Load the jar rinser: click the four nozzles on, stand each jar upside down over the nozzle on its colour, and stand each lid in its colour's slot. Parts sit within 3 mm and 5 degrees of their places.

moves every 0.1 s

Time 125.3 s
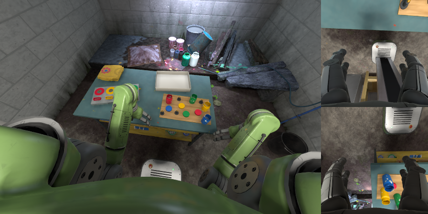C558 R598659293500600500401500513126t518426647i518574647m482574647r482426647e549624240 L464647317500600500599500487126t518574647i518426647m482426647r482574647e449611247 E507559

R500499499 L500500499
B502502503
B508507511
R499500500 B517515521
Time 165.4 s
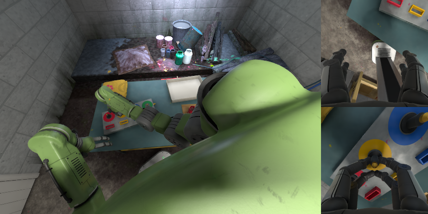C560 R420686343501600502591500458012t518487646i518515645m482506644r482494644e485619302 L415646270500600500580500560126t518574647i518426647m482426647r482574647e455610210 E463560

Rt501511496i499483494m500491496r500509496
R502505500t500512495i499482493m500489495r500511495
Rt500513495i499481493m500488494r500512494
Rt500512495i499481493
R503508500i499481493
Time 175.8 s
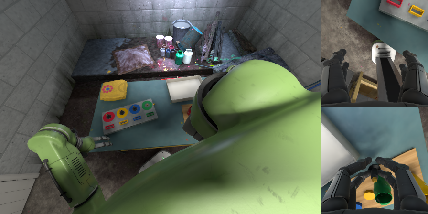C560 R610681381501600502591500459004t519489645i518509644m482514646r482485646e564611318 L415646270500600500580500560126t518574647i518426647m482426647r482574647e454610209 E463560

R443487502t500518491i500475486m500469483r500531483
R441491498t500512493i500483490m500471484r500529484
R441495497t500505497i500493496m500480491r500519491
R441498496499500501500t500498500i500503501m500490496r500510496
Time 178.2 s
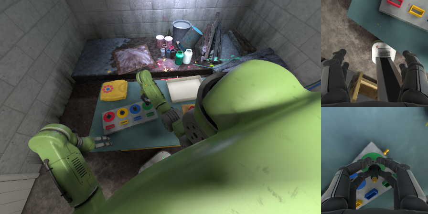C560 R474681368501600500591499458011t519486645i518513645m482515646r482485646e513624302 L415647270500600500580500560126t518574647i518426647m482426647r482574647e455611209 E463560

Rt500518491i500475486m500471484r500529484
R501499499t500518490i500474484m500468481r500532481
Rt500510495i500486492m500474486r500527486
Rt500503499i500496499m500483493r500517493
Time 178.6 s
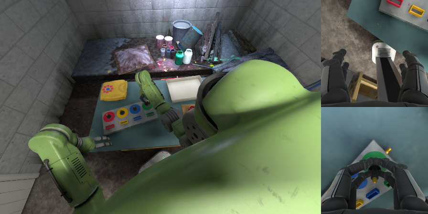C560 R472681367500600500591500458000t519493642i518503640m482513645r482487645e513624302 L415647270500600500580500560126t518574647i518426647m482426647r482574647e455611209 E463560

Rt500496502i500506503m500492498r500507498
Rt500492503i500511505m500498500r500502500
R501500499i500509503
Rt500501499i500498499m500489496r500511496
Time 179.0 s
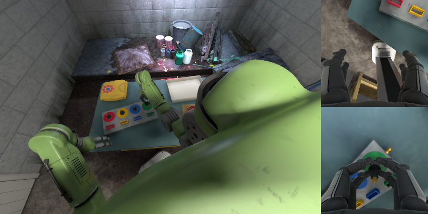C560 R473681367500600500591500458010t519486645i518512645m482515646r482485646e513624302 L415647270500600500580500560126t518574647i518426647m482426647r482574647e455611209 E463560

Rt500513494i500482491m500477489r500523489
Rt500521489i500472484m500467481r500533481
Rt500515492i500479487
Rt500509496i500488494m500474487r500526487
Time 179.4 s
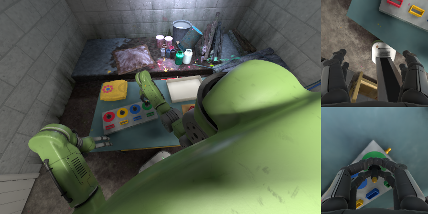C560 R473681367500600500591500458000t519493642i518504641m482513646r482487646e513624302 L415647270500600500580500560126t518574647i518426647m482426647r482574647e455611209 E463560

Rt500502499i500497499m500484493r500517493
Rt500495502i500507503m500493498r500507498
R501502500501500499500t500492503i500511504m500498499r500502499
R502505501502500499500
R502506501502500499500t500504499i500495498m500487495r500513495
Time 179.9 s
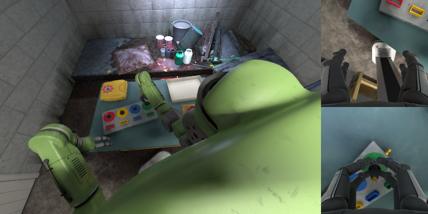C560 R473683368501600502591500458011t519486645i518513645m482515646r482485646e513624302 L415647270500600500580500560126t518574647i518426647m482426647r482574647e455611209 E463560

R501506500t500515493i500479490m500475488r500525488
R500506499t500520490i500472484m500468482r500533482
R500507499t500514492i500481488r500531482
R501507499t500508496i500489494m500476488r500524488
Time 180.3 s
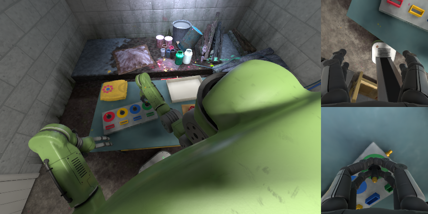C560 R473685368501600502591500458000t519493642i518503641m482513645r482487645e513625302 L415647270500600500580500560126t518574647i518426647m482426647r482574647e455611209 E463560

R501511499t500501499i500499499m500485494r500515494
Rt500494502i500508504m500495499r500505499
R502509500t500492503i500511504m500498500r500502500
Rt500496501i500505502m500494498r500506498
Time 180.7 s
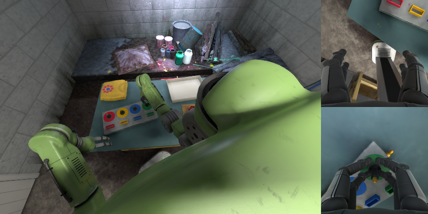C560 R473687368501600502591500458009t519486645i518511644m482514645r482486645e513626302 L415647270500600500580500560126t518574647i518426647m482426647r482574647e455611210 E463560

Rt500509496i500488494m500481492r500519492
R502503500t500519490i500474485m500469483r500530483
Rt500517491i500476486m500468482r500532482
R502505500t500509496i500488493m500474487r500526487
R502508500t500502499i500497499m500483493r500516493
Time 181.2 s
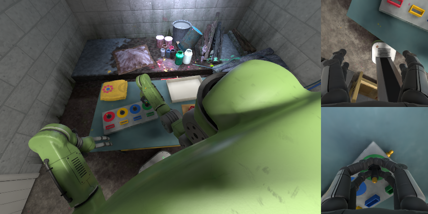C560 R473687368501600502591500458000t519493642i518503640m482513645r482487645e513626302 L415647270500600500580500560126t518574647i518426647m482426647r482574647e455611210 E463560

R502511499t500495502i500507503m500493498r500507498
R503514499t500492503i500511504m500498500r500502500
R503514499
Rt500503499i500496499m500488497r500511497
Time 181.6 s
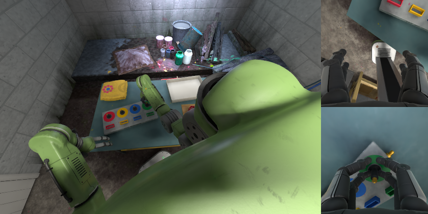C560 R473689369500600502591500458011t519486645i518513644m482514644r482486644e513627303 L415647270500600500580500560126t518574647i518426647m482426647r482574647e454611210 E463560

Rt500515493i500480490m500476490r500524490
Rt500520490i500472484m500468484r500531484
Ri500480488
Rt500508496i500489494m500475489r500524489
R502506499t500501500i500498500m500484495r500515495
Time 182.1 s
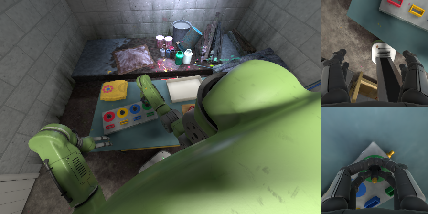C560 R473689369500600502591500458000t519493642i518504640m482513644r482487644e513627303 L415647270500600500580500560126t518574647i518426647m482426647r482574647e454611210 E463560

R502499500t500494503i500508504m500494500r500505500
R502496500t500491503i500511504m500498501r500502501
Rt500493502i500509503
R501497500t500505497i500493496m500485494r500515494
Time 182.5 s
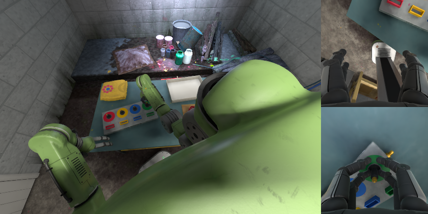C560 R473688368501600501591500458012t519485645i518513645m482514646r482485646e513626301 L415647270500600500580500560126t518574647i518426647m482426647r482574647e455611209 E463560

Rt500517492i500477488m500473486r500528486
Rt500520490i500473484m500468481r500533481
Rt500513493i500481489m500470482r500532482
R501498500t500504497i500493496m500480489r500522489
Rt500487503i500513504m500501498r500500498
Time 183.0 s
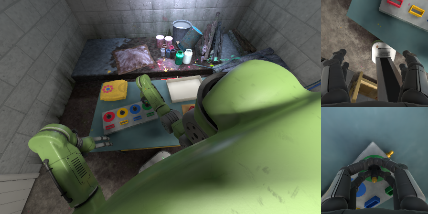C560 R473688368501600502591500458000t519493642i518503640m482513645r482486646e513626301 L415647270500600500580500560126t518574647i518426647m482426647r482574647e455611209 E463560

R501499500t500475505i500529507m500516501r500485501
Rt500477504i500528506m500519501r500482501
R501499500m500517501r500484501
Rt500496500i500507500m500507500r500493500
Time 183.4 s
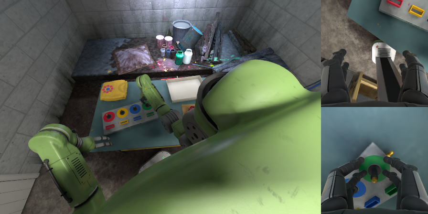C560 R473688368501600502591500458046t519468646i518530647m482530646r482470646e513626301 L415647270500600500580500560126t518574647i518426647m482426647r482574647e455611209 E463560

R500497499t500497500i500504500m500504500r500497500 L500500499500499500500t500497500i500503500m500503500r500497500
R500484499t500495500i500506500m500505500r500495500 L500500499500493500500t500492500i500509500m500509500r500491500
R503469500i500505500 L501500499500485500500t500488500i500512500m500512500r500488500
R514461503499500502500i500503500 L501499499500482500500t500490500i500511500m500511500r500489500
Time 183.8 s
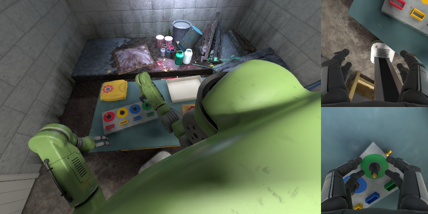C560 R473682368501600503591500458057t519463646i518536647m482535646r482465646e513625301 L415647270500600500574500568115t518566647i518435647m482435647r482565647e455611209 E463560

R528463505497501503500 L501499499500481500500t500492500i500511500m500511500r500489500
R541471503495501503500t500501500i500499500 L501499499500481500500t500494500i500511500m500511500r500489500
R549481497494500502500 L501500499500481500500t500495500i500511500m500511500r500489500
R553489491495500501500 L501500499500481500500t500494500i500511500m500511500r500489500
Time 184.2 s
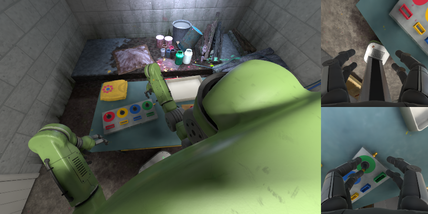C560 R488670369497600497591502458057t519463646i518537647m482536646r482464646e519620301 L415647270500600500553500585091t518556647i518449647m482449647r482551647e454612210 E463560

R553492488495500501500 L500500499500482500500t500493500i500511500m500511500r500489500
R553494486495500501500 L500500499500482500500t500492500i500510500m500510500r500490500
R553495485495500501500 L500500499500481500500t500491500i500505500m500505500r500495500
R553497485495500501500 L500500499500481500500t500491500i500503500m500503500r500497500
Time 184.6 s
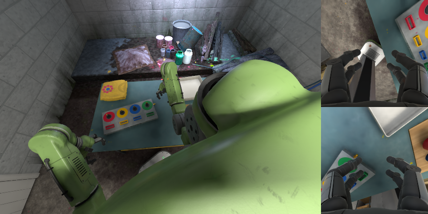C560 R507667365495600492590501457057t519464646i518536647m482536646r482464646e526618295 L415647270500600500531500595072t518548647i518460647m482460647r482540647e454612210 E463560

R553497485495499501500 L500499499500482501500t500501500
R553498484495499500500 L501499499500482501500t500496499i500512498m500512498r500488498
R553498484495500500500 L501500499500481500500t500498500i500501500m500501500r500499500
R553500483496500500500 L500500499500481500500t500495500
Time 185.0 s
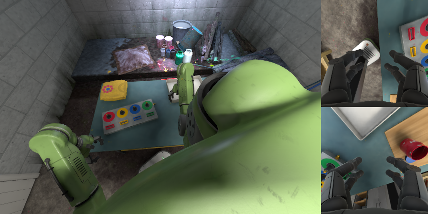C560 R531666358492599485591500458057t519464646i518536647m482536646r482464646e531613291 L415647270500600500501500600058t518541647i518467646m482467646r482533646e454612210 E463560

R552501482497500501500 L500500499500482500500
R551503480e508497494 L500500499500482500500
R548505481498500500500e508501495 L500500499500481500500
R540508483 L500499499500481500500
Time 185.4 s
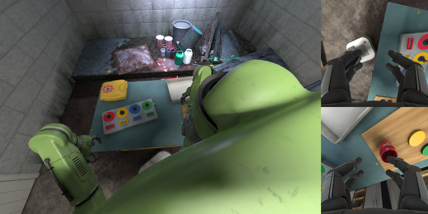C560 R551667351491598482590501457057t519464646i518536647m482536646r482464646e535612289 L415647270500600500475500597061t518539647i518462647m482462647r482538647e454612210 E463560

R531508487 L500499499500483500500
R517506492500499499500 L500500499500489500500
L500500499
hold
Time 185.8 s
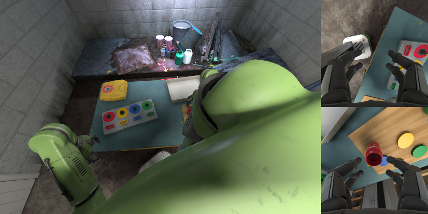C560 R559669347491598481591500458057t519464646i518536647m482536646r482464646e536612288 L415646270500600499459501591061t518539647i518462647m482462647r482538647e454612210 E463560

hold
R500499499
hold
L500499498
hold
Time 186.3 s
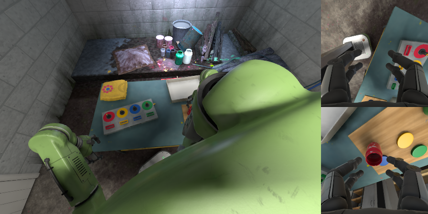C560 R560669347492598481591500458057t519464646i518536647m482536646r482464646e536612288 L415646270500600499459501591061t518539647i518462647m482462647r482538647e454611210 E463560

hold
hold
R500510500
R499521500
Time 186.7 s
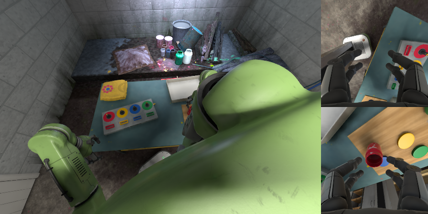C560 R560670348491598481591500458057t519464646i518536647m482536646r482464646e536613288 L415646270500600499459501591061t518539647i518462647m482462647r482538647e454611210 E463560

R499527500
R500526500
R500521499
R500515499
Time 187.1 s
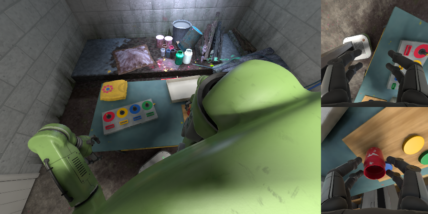C560 R559682348491598481591500458057t519464646i518536647m482536646r482464646e536619288 L415646270500600499459501591061t518539647i518462647m482462647r482538647e454611210 E463560

R500508499
hold
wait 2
Rt500502500i500497500m500498500r500503500
R500500499t500508500i500492500m500492500r500508500
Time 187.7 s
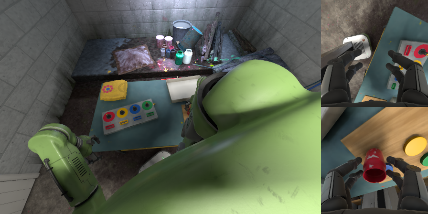C560 R559683348492598481591500458056t519464646i518536647m482536646r482464646e536620288 L415646270500600499459501591061t518539647i518462647m482462647r482538647e454611210 E463560

Rt500512500i500488500m500488500r500512500
R500500499t500502500i500495499m500496500r500504499
Rt500509498i500484496m500485497r500515496
Rt500518494i500472490m500473491r500527490
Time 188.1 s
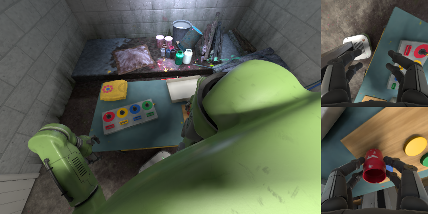C560 R559683348492598481591500458040t519472646i518528646m482527646r482472646e536620288 L415646270500600499459501591061t518539647i518462647m482462647r482538647e454611210 E463560

Rt500525491i500465485m500466486r500535486
Rt500523491m500468486
Rt499520493i500469487m500472489r500531488
Rt499513496i500478493m500481494r500522493
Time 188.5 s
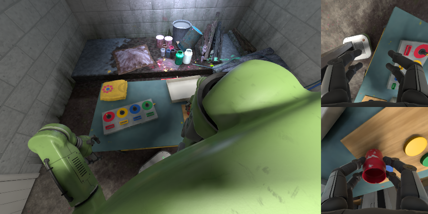C560 R559683348492598481591500458037t519474646i518526646m482525646r482473646e536620288 L415646270500600499459501591061t518539647i518462647m482462647r482538647e454611210 E463560

Rr500521493
R500498499m500481494 L499500500501500501500
R500484499 L493502503502501503500
R501468500 L487505508503503506500
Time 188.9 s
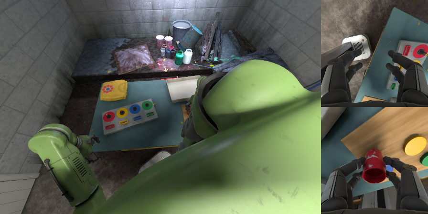C560 R559681348492598481591500458037t519473646i518527646m482526646r482473646e536619288 L414647270498600501460499592061t518539647i518462647m482462647r482538647e454613210 E463560

R507465509504498497500t499514496i500476492m500480493r500523493 L480507512505504509500
R514473519509496494500t499517494i500473490m500476491r500526491e501493503 L476508515506505511500e496519506
R518481528513494491500t499516495i500475491m500478492r500525492 L474508518506506512500
R520484533515493490500t499513496i500478493m500481494r500521494 L474507520507506513500
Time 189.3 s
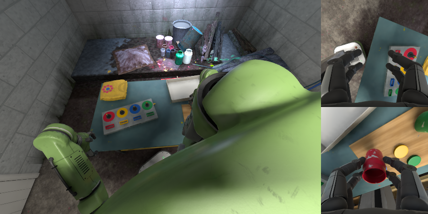C560 R563670353498599490592498461037t519473646i518527646m482525646r482473646e536615289 L406649276487599507466489593061t518539647i518462647m482462647r482538647e452620213 E463560

R518486539516493489500t500514496i500477492m500480493r500523493 L473505521508506514500
R515487542516493489500t500516494i500474490m500477491r500526491 L473503522508506514500
R512489544516493489500t500519494i500471489m500474490r500529489 L475502522507506514500
R510492545516493489500t499520493i500470488m500473489r500530488 L476501521507506514500
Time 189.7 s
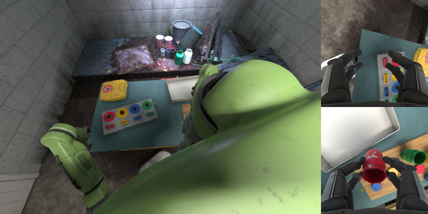C560 R571664373514598514595490471037t519473646i518526646m482525646r482473646e537619293 L393651287468593520479473594061t518539647i518462647m482462647r482538647e450628216 E463560

R509493545517493489500 L476499521508507514500
R508493542516493490500 L478497521508506513500
R505494528512495493500 L486497513505504509500
L495499504
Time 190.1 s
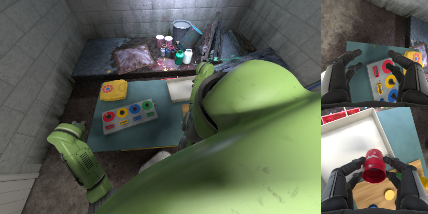C560 R575662390525591534596483476037t519474646i518526646m482525645r482473646e537622296 L384650295455584531492462592061t518539647i518462647m482462647r482538647e449631217 E463560

Rt499517495i501473490m501476492r501527491
Rt499512496i501479493m501483495r501520494
Ri501479493m501483495r501520494
Ri501479493m501482494r501521494
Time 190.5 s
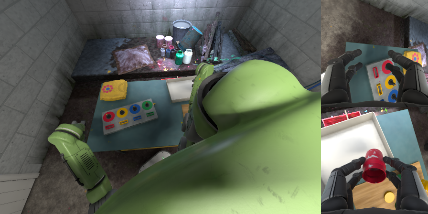C560 R575661390525590536596483477037t519473646i518527646m482525646r482473646e537622296 L384650295455583531493462592061t518539647i518462647m482462647r482538647e449632217 E463560

R499500499t499515495i501477492m501480493r501523492
Rt499518494i501473490m501476491r501527490
Rt499520493i501470488m501473489r501530488 L500499499
Rt499519494i501471489m501474490r501529489
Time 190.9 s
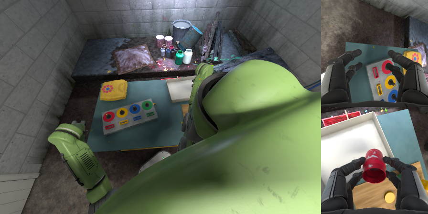C560 R575662390525590536596483477037t519473646i518526646m482525646r482473646e537622296 L384650295455583531493462592061t518539647i518462647m482462647r482538647e449632217 E463560

R500499498t499513496i501478493m501482494r501522493
Rm501482494r501521493
R501498506503499498500i501478493m501482494r501521493 L496499503502501503500
R503494523508497494500t500515495i501476491m501479493r501523492 L489497511504504508500
R504490536513494490500t500517494i501473489m501476491r501527490 L483495519506506512500
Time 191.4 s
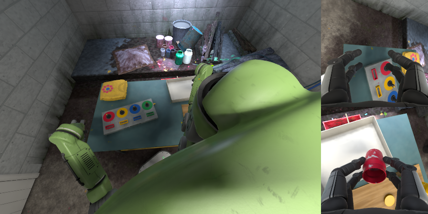C560 R575661394528587541595480477037t519473646i518527646m482525646r482473646e537623297 L382650298451580534497459591061t518539647i518462647m482462647r482538647e449632217 E463560

R504487540516493489500t499520493i501470487m501473489r501530488 L482493522507506513500
R502485539517493489500t499521493i501468487m501472489r501531488 L483492522508506514500
R502482537517493489500i501469487m501472489r501531488 L484490521508506514500
R501480535516493488500t499520493i501469487m501472489r501531488 L485489520508506514500
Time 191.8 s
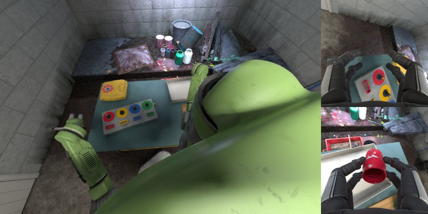C560 R577655411535571561594470481037t519474646i518526646m482525645r482473646e537625300 L375646307441566546513452587061t518539647i518462647m482462647r482538647e449635218 E463560

R499479534516493488500i501469487m501473489r501531488 L486487519508505514500
R497478532516493488500 L488487519508505514500
R495477531516493488500 L489486519508506514500
R494476529516493488500 L490485519508506514500
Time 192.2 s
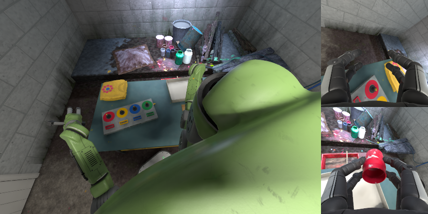C560 R576646426539551577589459482037t519474646i518526646m482525645r482473646e536627303 L369641316434549557529447580061t518539647i518462647m482462647r482538647e448637219 E463560

R492475527516492488500 L492484518508505514500
R489474525516492488500 L494484517508505514500
R485475523516492488500 L496483516508506513500
R480477521515490489500 L499484516508507513500
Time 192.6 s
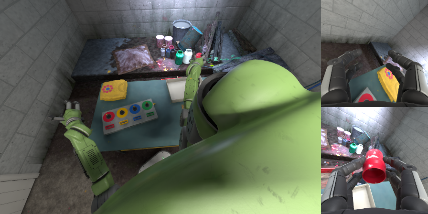C560 R572636437536526589583448481037t519474646i518526646m482525645r482473646e536629306 L366633325431529566545446571061t518539647i518462647m482462647r482538647e448638220 E463560

R473481521513487490500 L504487518507509512500
R471485518510487491500i501469488m501473490r501530488 L507491518505509510500
R476489512507489493500 L507494514504508508500
R481491508506491495500e499487504 L507495510503507506500e500502501
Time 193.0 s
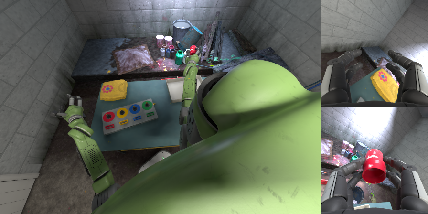C560 R561629445523509597579440487037t519474646i518526646m482525645r482473646e535628308 L369629332436514576561449561061t518539647i518462647m482462647r482538647e447639220 E463560

R484492507505493496500t499518494i501472489m501476491r501528490 L507496508502506505500e499500501
R483493506505493496500t499513496i501479493m501483495r501521493 L506496508502506505500
R481496504504492496500i501479493m501483495r501521493 L506499508502506504500
R480498503503491497500i501478493m501482495r501521493 L506497508502505504500
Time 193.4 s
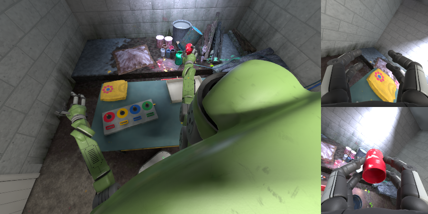C560 R554628449514501599577436490037t519473646i518527646m482525646r482473646e535619310 L372629336442507581569452554061t518539647i518462647m482462647r482538647e447641221 E463560

R480497502503491498500t499516495i501474491m501478492r501525491 L506496508502505504500
R479499502503491498500t499518493i501471488m501474490r501528489 L507496507503505505500
R478500503503491497500t499521493i501468487m501471489r501531488 L509497507502507505500
R475499502503490497500t499514496i501476492m501480494r501523493 L512497508502509504500
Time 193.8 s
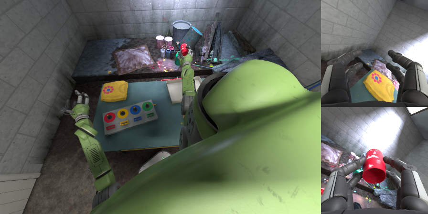C560 R546630450503497600575434496037t519474646i518527646m482525646r482473646e535609314 L374630340445502584574454549061t518539647i518462647m482462647r482538647e447639221 E463560

R473501501503489497500t499513496i501478492m501481494r501521493 L514500509501511504500
R469501499504488497500i501478492m501482494r501521493 L515501509501513504500
R462501497505485496500t499514496i501477492m501481494r501522493e497534497 L520503512501516506500e491443512
R455504494505482495500t499517495i501473490m501477492r501526491e496545493 L529505516502520506500e492475512
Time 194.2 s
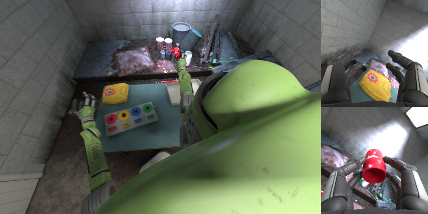C560 R531638451483491598572431506037t519473646i518527646m482525646r482473646e534616317 L380637345457496590583459537061t518539647i518462647m482462647r482538647e445622224 E463560

R454503490505481494500t499519493i501470488m501473490r501529489e497531495 L531504516502518506500e494499509
R453501486506481494500t499520493i501468487m501472489r501531488 L526501514502515507500e495509508
R455504479506481494500i501469487m501472489r501531488 L526503512502515507500e495513507
R456504474506481495500i501469487m501473489r501530488 L527505509502515507500
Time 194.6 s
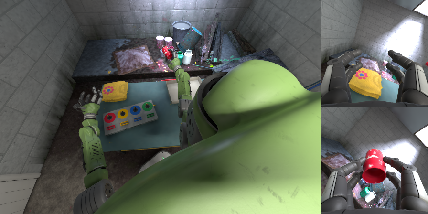C560 R511633445458487590562424518037t519474646i518526646m482525646r482474646e533620315 L393632352480491598593467516061t518539647i518462647m482462647r482538647e444618226 E463560

R458504469506481495500i501469487m501473489r501530488 L527505507503515507500
R460503465507481495500i501469487m501473489r501530488 L527505506503516507500
R462504461507481495500i501469488m502473490r501530488 L527507504502516507500
R464505458506481495500i501469488m502473490r502530488 L527508503502515507500
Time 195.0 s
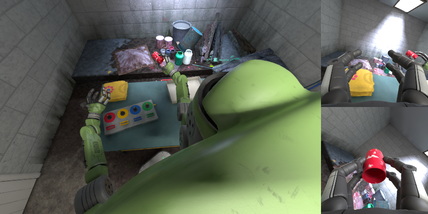C560 R494635432435484574551418527037t519474646i518526646m482525645r482474646e532623311 L406634355503487599597476494061t518539647i518462647m482462647r482538647e442620230 E463560

R467504455506480494500i502469488m502473490r502530488 L527509501502515507500
R471504452507480494500i502469488m502473490r502530488 L526508499502515507500
R474504450507481495500i502469488m502473490r502530488 L525509497502515507500
R475506449507481495500i502469488m502473490r502530488 L525510496502515506500
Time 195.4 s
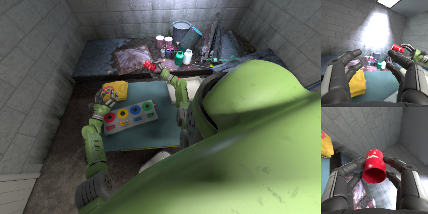C560 R481638412417485553536412532037t519474646i518526646m482525645r482474646e531626305 L417638355525485596595486473061t518539647i518462647m482462647r482538647e440621233 E463560

R478506449507481495500i502470488m502473490r502530488 L524511495502515506500
R480507448506481495500i502470488m502473490r502530488 L523511494502515507500
R483508447506481495500i502469488m502473490r502530488 L521511492503515507500
R485509446507481495500i502469488m502473490r502530488 L520511490502515507500
